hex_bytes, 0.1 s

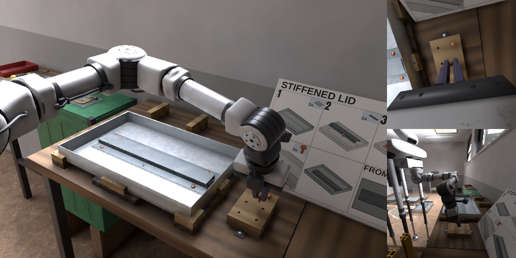R 183 470 565, 18 94 30, 85 0 -52, 10. Base. Camera 540, 2 47 88, 100 -5 0

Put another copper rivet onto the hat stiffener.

8086FA7B0800800800FF7800800800
